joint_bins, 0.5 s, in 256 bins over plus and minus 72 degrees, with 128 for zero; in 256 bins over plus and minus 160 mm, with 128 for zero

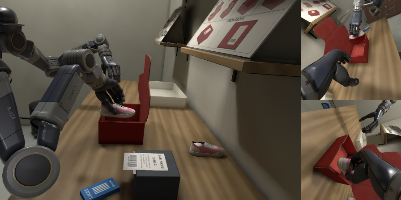R joints 50 46 -70 126 44 -81 -27, 440 -94 932, 48 -13 -87, 33 94 4, 30, tips 15 23 124, 21 69 125, 4 68 125, -13 64 121, -27 65 109. L joints 52 64 -55 84 100 -94 -48, 481 196 962, -5 -19 -98, -23 96 -17, 69, tips 15 -5 124, 21 -89 126, 4 -89 125, -12 -89 122, -27 -88 110. Torso joints 517. Base. Camera 260 -765 1193, 42 86 -30, 91 -41 9

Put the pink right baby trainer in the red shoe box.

88 142 131 99 118 136 143 40 128 128 128 128 128 128 128 128 128 128 128 128 128 128 128 128 128 128 128 128 128 128 184 128 128 128 128 128 128 128 128 128 128 128 128 128 128 128 128 128 128 128
